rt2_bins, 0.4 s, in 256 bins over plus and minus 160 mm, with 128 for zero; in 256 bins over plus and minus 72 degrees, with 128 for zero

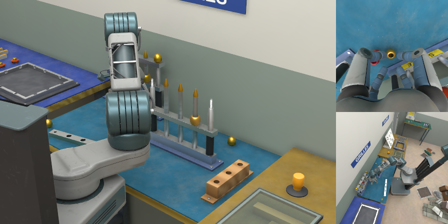R 641 159 874, 13 -3 -99, 99 1 13, 44, tips 0 -32 157, 31 0 157, 0 31 158, -31 0 157. Base. Camera -829 -721 1709, 80 40 -45, 45 -90 -1

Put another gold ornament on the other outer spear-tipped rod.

0 128 128 115 128 128 128 184 128 128 128 128 128 128 128 128 128 128 128 128 128 128 128
